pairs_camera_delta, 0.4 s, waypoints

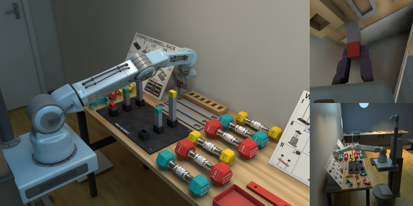R 131 -101 1593, -12 64 76, -95 14 -28, 19. Base. Camera 745, -2 -88 -47

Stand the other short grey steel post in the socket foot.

position x=-24 y=-9 z=-65 rotation rx=-8.1 ry=+17.7 rz=+13.8 grip=-18
